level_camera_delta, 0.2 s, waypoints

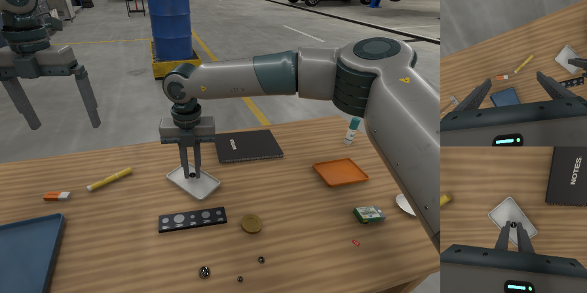R -76 453 484, 0 100 1, 100 0 6, 19. L -362 289 480, 0 100 0, 100 0 6, 128. Camera 487, 0 60 80, 100 0 0

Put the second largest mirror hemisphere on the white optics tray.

R500516500499500500499 L501500500500500500500
